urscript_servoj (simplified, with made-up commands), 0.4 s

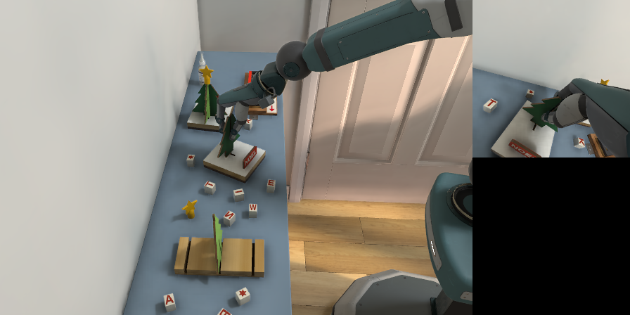R joints 4 12 108 19 18, 626 -13 80, 10 18 -98, 95 -31 4, 0, tips 15 40 125, 21 53 125, 9 53 126. Torso joints 490. Base. Camera 428 679 660, 19 -71 -67, -97 -25 -1
servoj([0.0663, 0.2166, 1.8820, 0.3308, 0.3086])
rq_move(255)
set_thumb([0.015, 0.040, 0.125])
set_index([0.021, 0.053, 0.125])
set_middle([0.009, 0.053, 0.126])
set_torso([0.490])
set_base([0.000, 0.000, 0.0000])

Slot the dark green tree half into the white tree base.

servoj([0.0653, 0.2273, 1.8829, 0.3210, 0.3090])
rq_move(254)
set_thumb([0.019, 0.077, 0.104])
set_index([0.019, 0.030, 0.111])
set_middle([0.005, 0.040, 0.119])
set_base([0.000, 0.000, 0.0002])
